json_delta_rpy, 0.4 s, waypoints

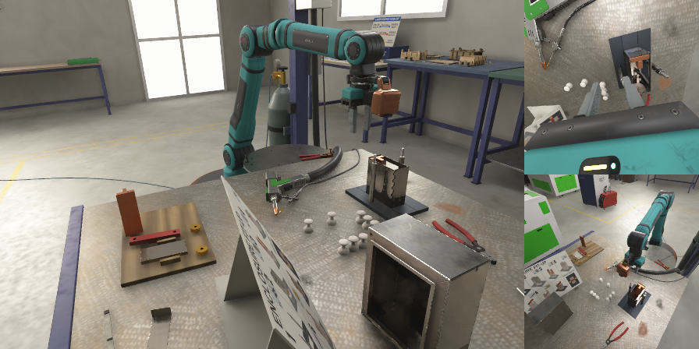R 809 231 251, 0 1 -100, -12 99 1, 40. Camera 1716 -324 562, -88 24 -40, 28 96 -5

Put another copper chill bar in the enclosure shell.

{"arm": {"position": {"x": -13.6, "y": -170.2, "z": -5.1}, "rotation": {"roll": -0.5, "pitch": 0.2, "yaw": 0.8}}}
